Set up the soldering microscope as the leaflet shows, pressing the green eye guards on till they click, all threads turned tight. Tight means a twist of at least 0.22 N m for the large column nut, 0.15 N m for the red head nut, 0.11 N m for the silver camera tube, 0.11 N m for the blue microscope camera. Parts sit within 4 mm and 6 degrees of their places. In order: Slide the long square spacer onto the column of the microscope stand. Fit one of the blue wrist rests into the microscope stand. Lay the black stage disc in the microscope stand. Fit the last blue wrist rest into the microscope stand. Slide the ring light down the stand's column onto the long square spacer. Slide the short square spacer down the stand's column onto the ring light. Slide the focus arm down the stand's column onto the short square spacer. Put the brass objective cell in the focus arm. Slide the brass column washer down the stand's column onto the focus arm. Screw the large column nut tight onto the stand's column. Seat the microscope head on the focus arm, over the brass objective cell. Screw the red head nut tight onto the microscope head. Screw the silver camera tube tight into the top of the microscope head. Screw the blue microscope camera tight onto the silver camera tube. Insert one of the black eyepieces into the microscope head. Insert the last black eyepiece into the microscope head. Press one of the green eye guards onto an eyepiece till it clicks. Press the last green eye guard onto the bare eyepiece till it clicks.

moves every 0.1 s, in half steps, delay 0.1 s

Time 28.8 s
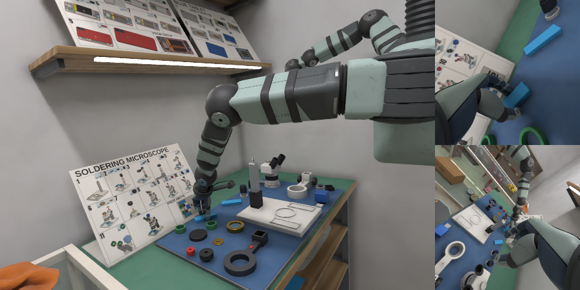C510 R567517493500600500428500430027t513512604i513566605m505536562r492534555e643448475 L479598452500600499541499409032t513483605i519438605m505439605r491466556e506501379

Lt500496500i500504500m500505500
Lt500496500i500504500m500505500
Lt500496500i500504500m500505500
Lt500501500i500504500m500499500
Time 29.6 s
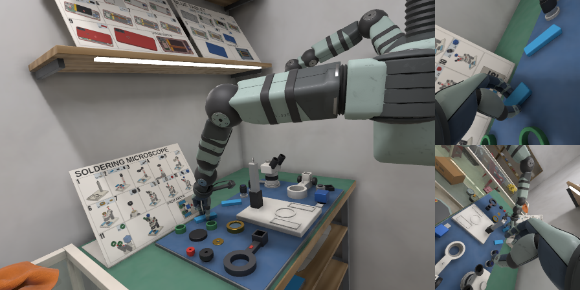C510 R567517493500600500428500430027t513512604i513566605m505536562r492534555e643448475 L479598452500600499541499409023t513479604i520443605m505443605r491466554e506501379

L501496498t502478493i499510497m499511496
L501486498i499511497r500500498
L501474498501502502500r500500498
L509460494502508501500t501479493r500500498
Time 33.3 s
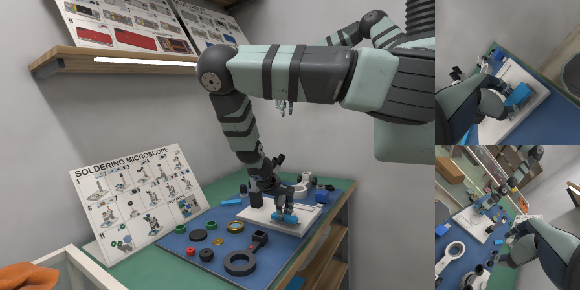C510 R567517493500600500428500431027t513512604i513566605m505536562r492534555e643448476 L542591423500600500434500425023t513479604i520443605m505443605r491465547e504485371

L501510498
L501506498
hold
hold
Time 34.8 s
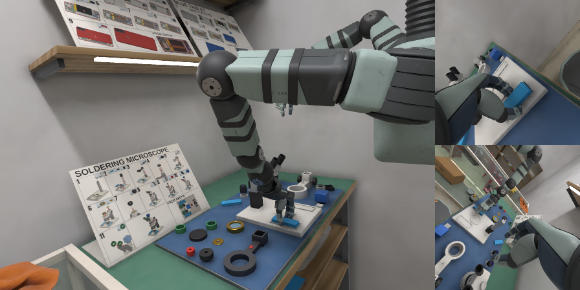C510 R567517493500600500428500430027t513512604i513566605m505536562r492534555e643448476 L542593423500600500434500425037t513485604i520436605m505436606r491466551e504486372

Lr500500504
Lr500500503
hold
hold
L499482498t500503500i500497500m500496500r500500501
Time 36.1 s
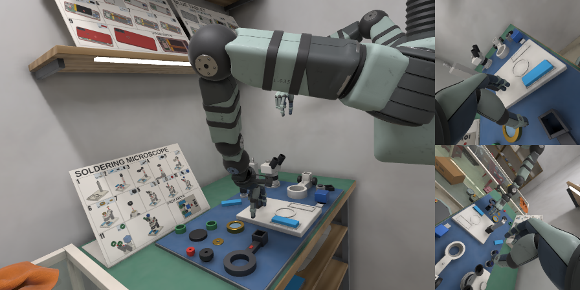C510 R567517493500600500428500431027t513512604i513566605m505536562r492534555e643449476 L513583423500600500462500408072t512503604i520419605m505419606r491467556e501479358

L397502500500466500500
L397502500500466500500
L397506500500466500500
L397512502500466500500
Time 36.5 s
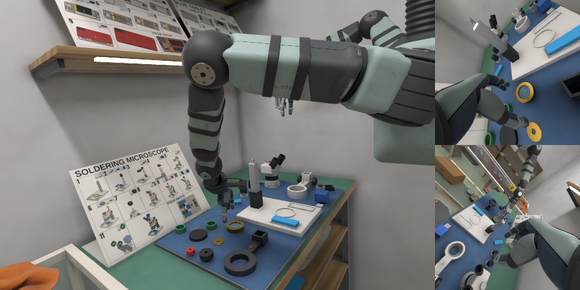C510 R567517493500600500428500431027t513512604i513566605m505536562r492534555e643449476 L491584424500600500487500401072t512503604i520419605m505419606r491467556e499484354

L403520502500466500500
L430534502501474502500
L461542500501484502500
L485528498501492502500
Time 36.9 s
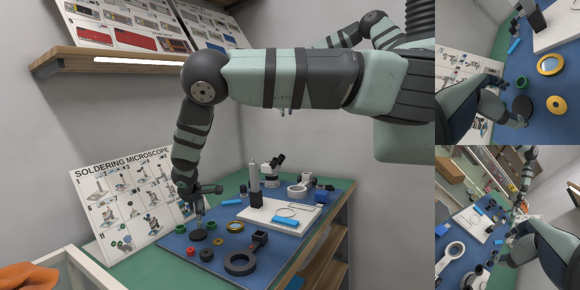C510 R567517493500600500428500431027t513512604i513566605m505536562r492534555e643449476 L475591424500600499506499400072t512503604i520419605m505419606r491467556e498492356

L498508499
hold
hold
hold
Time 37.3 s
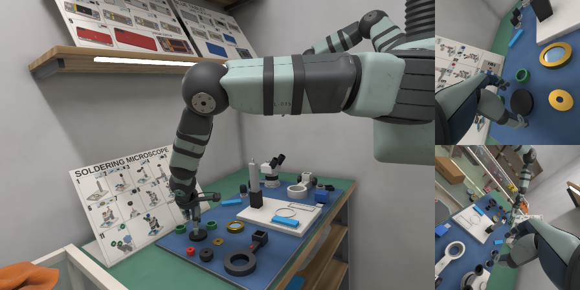C510 R567517493500600500428500431027t513512604i513566605m505536562r492534555e643449476 L474592424500600499507499400072t512503604i520419605m505419606r491467556e498493356

hold
hold
L502500499
hold
L502498499
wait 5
L501512498499498498500
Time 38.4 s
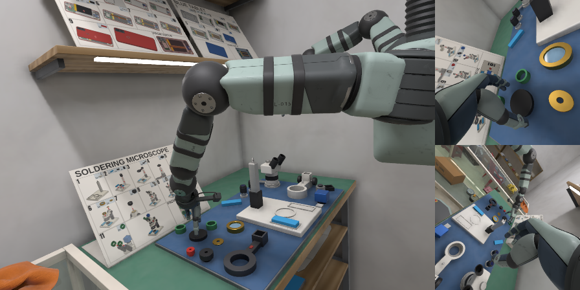C510 R567517493500600500428500430027t513512604i513566605m505536562r492534555e643449476 L474592424500600499507499400072t512503604i520419605m505419606r491467556e498493356

L503526497
L504526499
L502520499
L499510498
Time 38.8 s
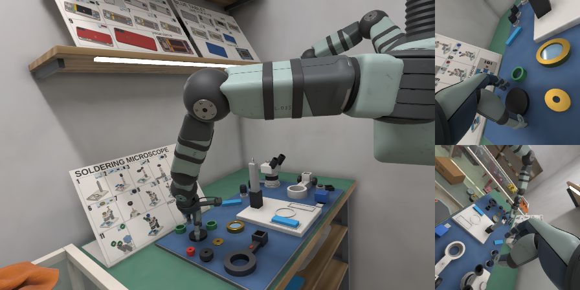C510 R567517493500600500428500431027t513512604i513566605m505536562r492534555e643449476 L475597424501600499508499400072t512503604i520419605m505419606r491467556e498497358

hold
hold
Lt500497501i500501500m500501500
Lt500494501i500504500m500504500
Lt500495500i500504500
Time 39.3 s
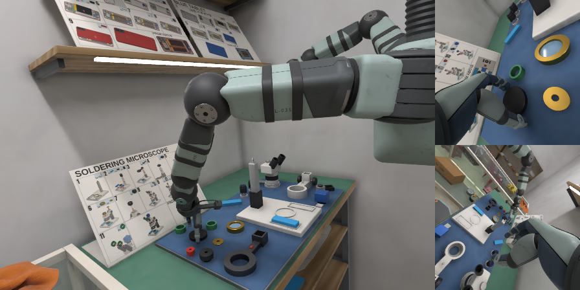C510 R567517493500600500428500430027t513512604i513566605m505536562r492534555e643449476 L474598424501600499508499400070t513502605i520420605m505419606r491467556e498497358

Li500504500m500504500
Lt500498500i500504500m500505500
Lt500496500i500504500m500505500
Lt500496500i500504500m500505500
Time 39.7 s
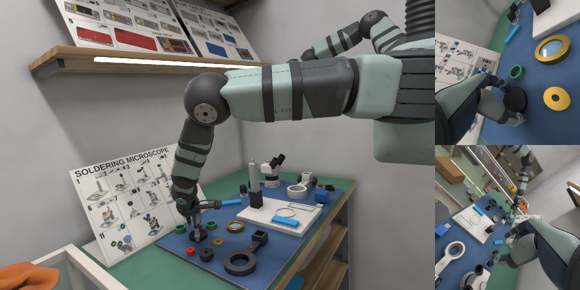C510 R567517493500600500428500431027t513512604i513566605m505536562r492534555e643449476 L474598424501600499508499400055t513495605i520427605m505427606r491467556e498497358

Li500504500m500505500
Lt500501500i500504500m500502500
Lt500499500i500499500
Lt500490500i500502500m500503499r500500499
Lt501481499i500506500m500507499r500500497
L502496499t501477497i499511499m500511497
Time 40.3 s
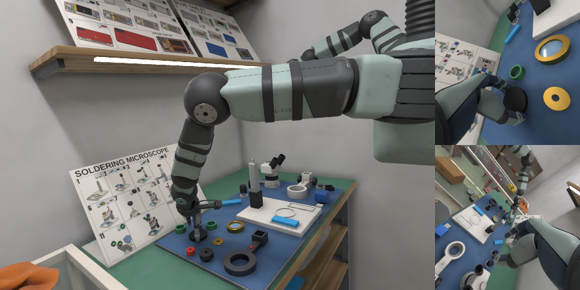C510 R567517493500600500428500430027t513512604i513566605m505536562r492534555e643449476 L474598424501600499508499400052t513493605i520428605m505428606r491466554e498497358

L502486499
L506472498t501479497i499512499m500513498r500500498
L521456501500502500500t501478497r500500498
L539446506500506500500r500500498e503458487
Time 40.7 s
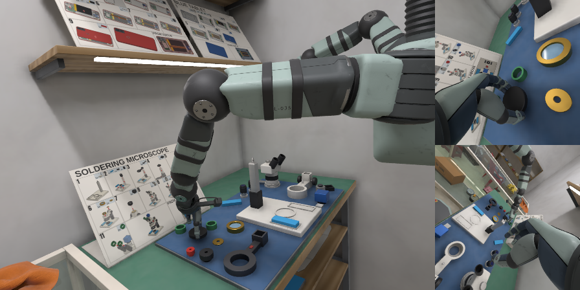C510 R567517493500600500428500430027t513512604i513566605m505536562r492534555e643449476 L475594424501600499508499400051t513493605i520429605m505429605r491466552e498493357

L569454513500508500500
L593470517500510500500r500500498
R502500499 L604484520500510500500
L607490522500510500500
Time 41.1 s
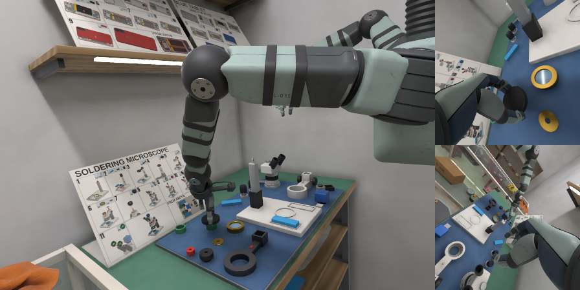C510 R567517493500600500428500431027t513512604i513566605m505536562r492534555e643449476 L494586428501600499501499400051t513493605i520429605m506429606r492466549e500485357

L604492520500510500500r500499498
L606492520499512498500
L606492520501512498500
L604494520500510500500e515496544
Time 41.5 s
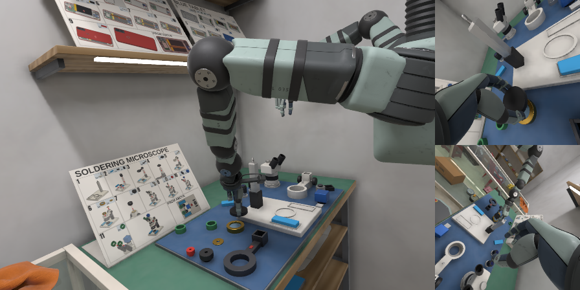C510 R567517493500600500428500430027t513512604i513566605m505536562r492534555e643449476 L517584433501600500493500400051t513493605i520429605m506429606r491466548e502482364

L604496520500510500500r500499499e516504547
L604498520500510500500
L600508520500510500500
L589520516500510500500
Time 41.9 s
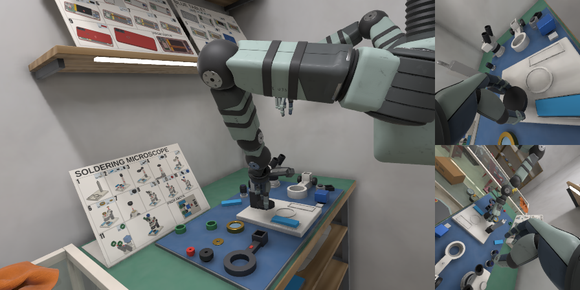C510 R567517493500600500428500430027t513512604i513566605m505536562r492534555e643449476 L539585438501600499485499401051t513493605i520429605m506429606r491465547e507482376

L558528510
L528530503
L508520498502502499500
hold
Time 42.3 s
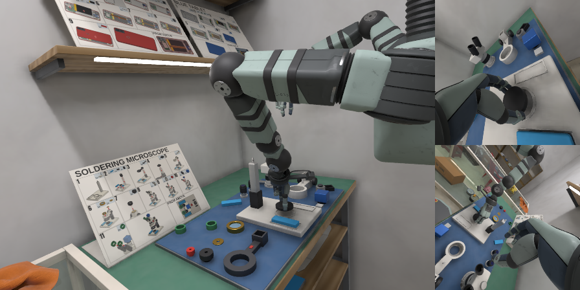C510 R567518494500600500428500431027t513512604i513566605m505536562r492534555e643449476 L547590440501600499482499402051t513493605i520429605m506429606r491465547e510487383

hold
L501498498
hold
hold
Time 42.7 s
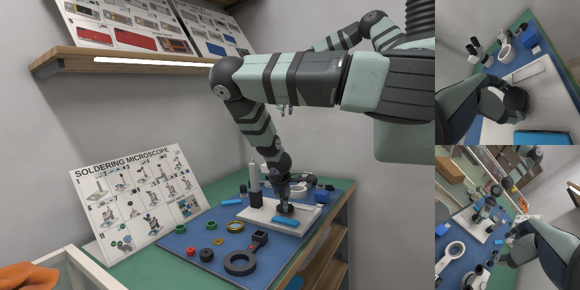C510 R567517493500600500428500430027t513512604i513566605m505536562r492534555e643449476 L547590440501600500482500402051t513493605i520429605m506429606r491465547e509488383

hold
hold
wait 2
L499498496
hold
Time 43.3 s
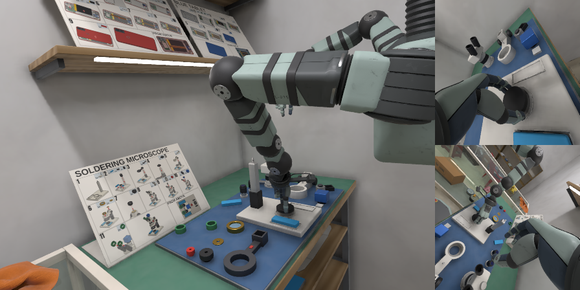C510 R567517494500600500428500431027t513512604i513566605m505536562r492534555e643449476 L547590440501600500482500402051t513493605i520429605m506429606r491465547e509488383

hold
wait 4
L501506498502500501500
L501510498
L501512498502500501500
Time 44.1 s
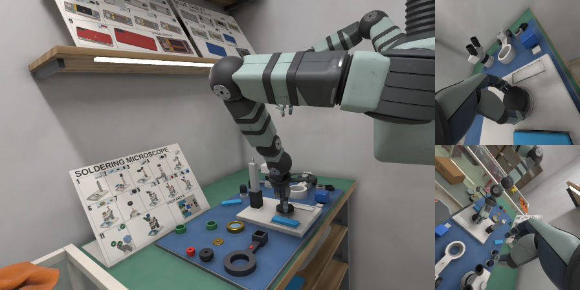C510 R567517494500600500428500430027t513512604i513566605m505536562r492534555e643449476 L547592440500600501482501402051t513493605i520429605m506429606r491465547e509489383

L499508498
L499504496
hold
L501500498
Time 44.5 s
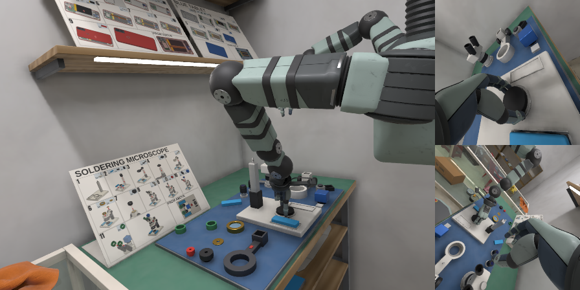C510 R567518494500600500428500431027t513512604i513566605m505536562r492534555e643449476 L547593440500600501482501402051t513493605i520429605m506429606r491465547e509490383

hold
Lt502483498i499508499m500509498r500499500
Lt500494500i500503500m500503500r500499500
Lt500501500i500499500m500499500r500501500
Lr500501500
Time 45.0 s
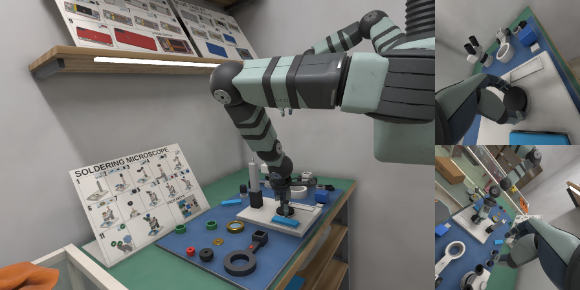C510 R567517494500600500428500430027t513512604i513566605m505536562r492534555e643449476 L547593440500600501482501402054t513495605i520428605m506428606r491465547e509490383

Li500499500m500499500
Lt499500500i500499500m500499500
Lt500502500i500497500m500497500
Lt500506500i500494500m500492500r500501503
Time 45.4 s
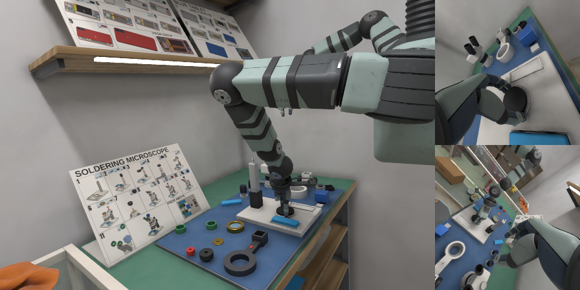C510 R567517494500600500428500430027t513512604i513566605m505536562r492534555e643449476 L547593440500600501482501402058t513496605i520426605m506426605r491465547e509490383

Lm500492500r500501504
Lt500503500m500496500r500501505
Lm500500499r500501505
Lm500501500r500500504
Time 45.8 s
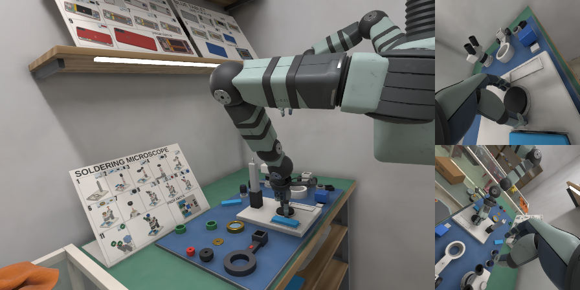C510 R567518494500600500428500430027t513512604i513566605m505536562r492534555e643449476 L547593440500600501482501402067t513501605i520422605m506420605r492466552e509490383

Lr500500503
hold
Lr500500501
L499496496t500499500i499502500m500502500
L499484496t500495500i499505500m500505500
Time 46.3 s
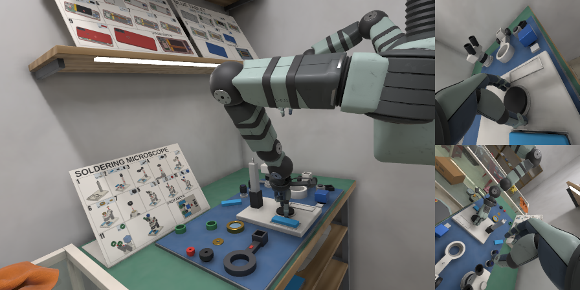C510 R567517494500600500428500430027t513512604i513566605m505536562r492534555e643449476 L547593440500600501482501402066t513500605i520422605m506421605r492466555e509490383

L494472493t500492500i500508500m500508500
L470464489499498498500t500490500i500510500m500510500
L444464483499496496500t500491500i500505500m500505500
L421474483498494494500t500496500i500504500m500505500
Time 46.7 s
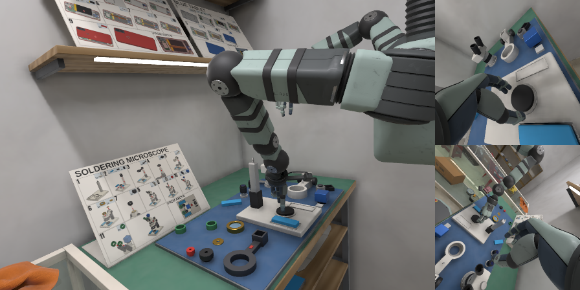C510 R567517494500600500428500431027t513512604i513566605m505536562r492534555e643449476 L541586438501600501483501401046t513490605i520432605m506431606r492466555e507484377

L408484489498494494500t500497500e475494444
L403490502498494494500t500497500i500503500m500503500
L405494516500494492500t500500499i500501500
L413498533500494492500t500498500i500502500m500502500
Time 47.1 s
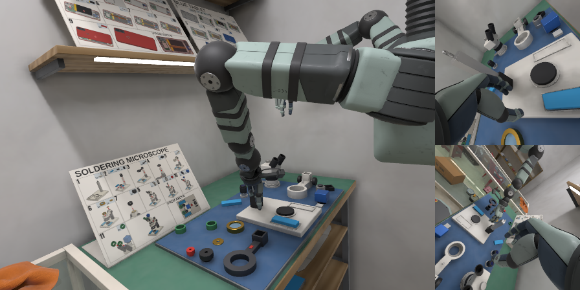C510 R567517493500600500428500430027t513512604i513566605m505536562r492534555e643449476 L520584439506600500488501401040t513487604i520434605m506434606r492466555e503483368

L419502546498492492500t500499500i500500499m500500499
L434504563497492490500t500499500i500499500
L447504576499492490500i500499500m500499500
L462506586499490490500
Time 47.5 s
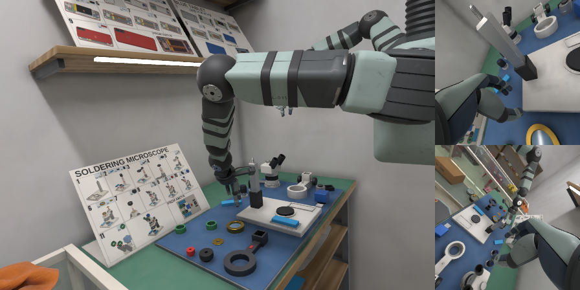C510 R567517493500600500428500431027t513512604i513566605m505536562r492534555e643449476 L505585452514599499493500400040t513486604i520434605m505434605r492466555e505490375

L476508589499488490500
L489510592499488490500
L496514588499490490500
L503522567500492492500
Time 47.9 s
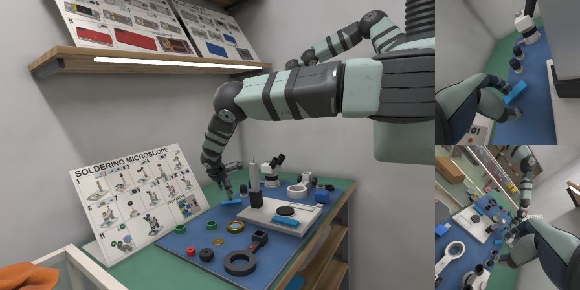C510 R567517494500600500428500431027t513512604i513566605m505536562r492534555e643449476 L502588472522598499501498400040t513486604i520434605m506434605r492466555e513504390

L505524544501494496500
L503514520501496498500
hold
L499498496
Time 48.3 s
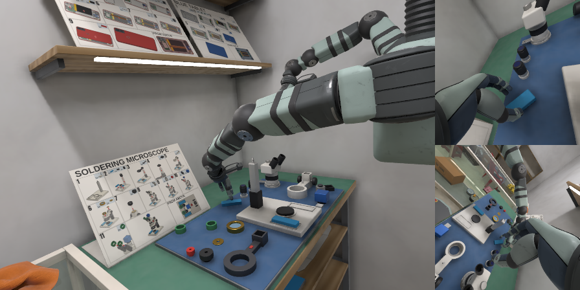C510 R567518494500600500428500431027t513512604i513566605m505536562r492534555e643448476 L503592478525597499504498400040t513486604i520434605m506434605r492466555e520513396

hold
L501498496
hold
hold
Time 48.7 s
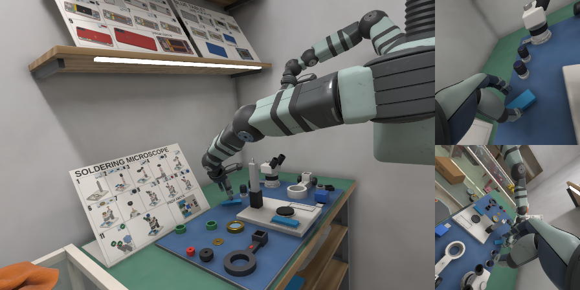C510 R567517494500600500428500430027t513512604i513566605m505536562r492534555e643449476 L503592478525597500504499400040t513486604i520434605m506434605r492466555e520514396

hold
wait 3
L503496495
hold
L502498493
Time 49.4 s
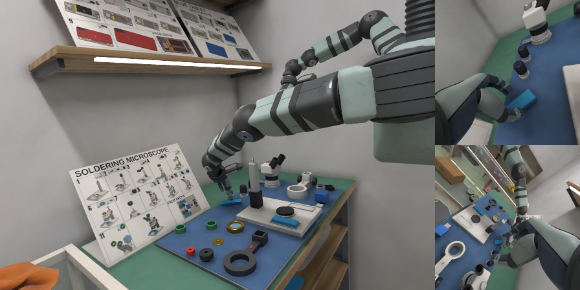C510 R567517494500600500428500430027t513512604i513566605m505536562r492534555e643449476 L503591478525597500504499400040t513486604i520434605m506434605r492466555e520513395

hold
hold
hold
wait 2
L501512496502500501500
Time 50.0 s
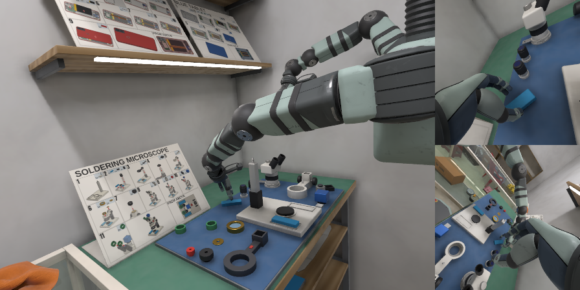C510 R567517494500600500428500430027t513512604i513566605m505536562r492534555e643449476 L503592478525597500504499400040t513486604i520434605m506434605r492466555e519513395

L501526496
L503528495
L503520495
hold
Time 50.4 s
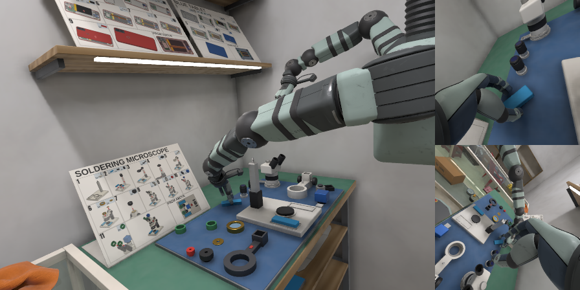C510 R567517494500600500428500430027t513512604i513566605m505536562r492534555e643449476 L503597478524597500504500400040t513486604i520434605m506434605r492466555e522519396

L503500495
hold
hold
L501498496t500497500i500503500m500504500
Lt500495500i500505500m500505500
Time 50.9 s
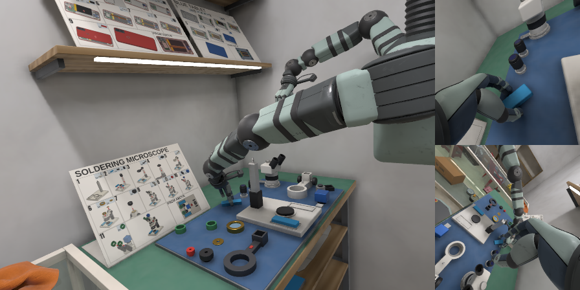C510 R567517494500600500428500430027t513512604i513566605m505536562r492534555e643449476 L503598478524597501504500400037t513485604i520436605m505436605r492466555e522519396

Lm500505500
Lt500496500i500505500m500505500
Lt500496500i500505500m500505500
Lm500505500
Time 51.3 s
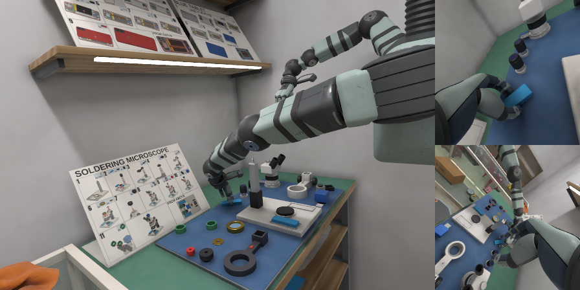C510 R567517494500600500428500430027t513512604i513566605m505536562r492534555e643449476 L503598478524597501504500400026t513481604i520442605m506442606r492466555e523520396

Lt500499500i500505500m500505500
Lt500497499i500501499m500502499
Lt501488497i499504499m500504498r500500498
Lt501479494i499507498m499507496
L503490495t501479494i499509498m499509497r500500497
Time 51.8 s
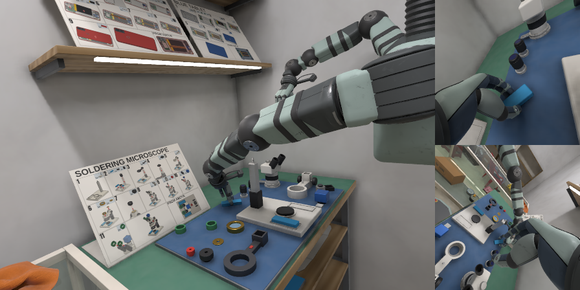C510 R567517494500600500428500430027t513512604i513566605m505536562r492534555e643449476 L503598478524597501504500400024t513480604i520443605m506443605r492466554e523520396

L503478495i499510497m499510496
L503462495500506500500m500511496r500500498
L509446496500514500500r500500498
L520430497500522500500t502480494r500500498
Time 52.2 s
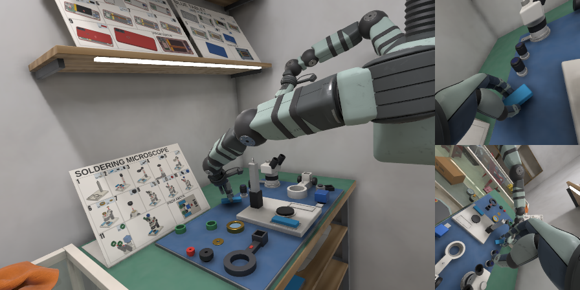C510 R567517494500600500428500430027t513512604i513566605m505536562r492534555e643449476 L504591478524597499499500400023t513479604i520443605m505443605r492466551e520513395

L532422498500530500500
L547422496500536500500r500499498
L559424495500538500500
L572430492500536500500
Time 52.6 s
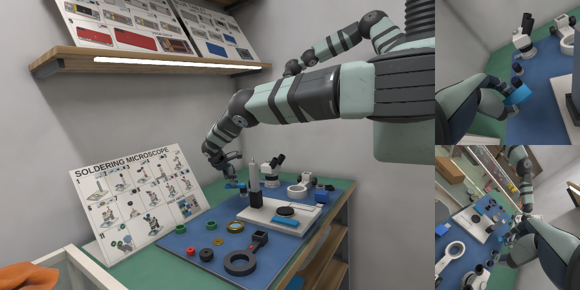C510 R567518494500600500428500430027t513512604i513566605m505536562r492534555e643449476 L513575478523597493474500403023t513479604i520443605m506444605r492465549e519499396

L584438489500532500500r500499498
L591452483499528498500
L595470475499526498500e504460493
L596492465500524500500
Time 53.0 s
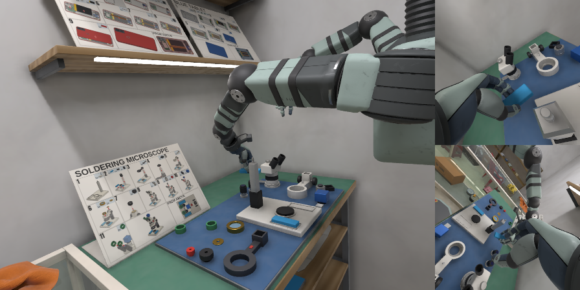C510 R567517494500600500428500430027t513512604i513566605m505536562r492534555e643449476 L529565476522597489456500410023t513479604i520443605m506444605r491464547e520487395

L592510456502520499500
L583526447502516499500
L574538442500514500500
L566548435499512498500
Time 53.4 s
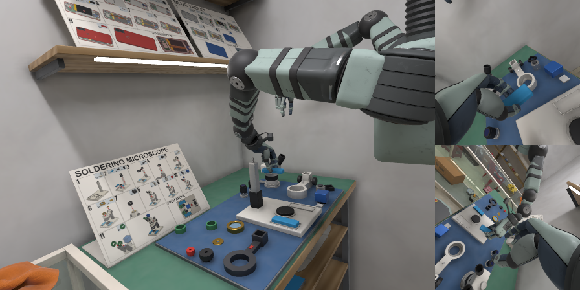C510 R567517494500600500428500430027t513512604i513566605m505536562r492534555e643449476 L550570465519597486442500418023t513479604i520443605m506444605r491464547e520482393

L557554432499510498500
L546560432500510500500
L537564437500510500500
L527558452
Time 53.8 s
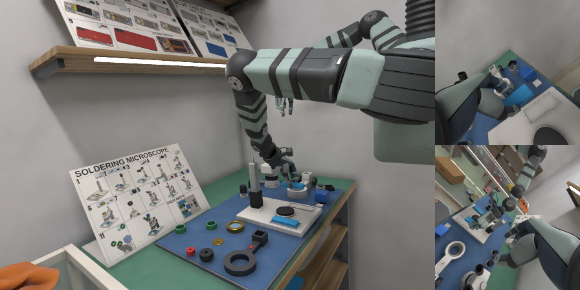C510 R567517494500600500428500430027t513512604i513566605m505536562r492534555e643449476 L560581452519597485437500422023t513479604i520443605m506444605r491464547e518486393

L513548472500504500500
L505530488
L500514494
hold
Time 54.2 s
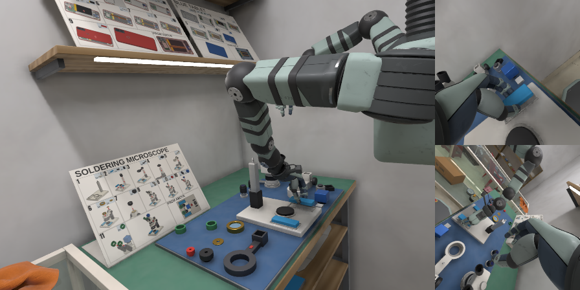C510 R567518494500600500428500430027t513512604i513566605m505536562r492534555e643449476 L563590447519597484435500424023t513479604i520443605m506444605r491464547e518490394

L499498498
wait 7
L499498498
hold
hold
hold
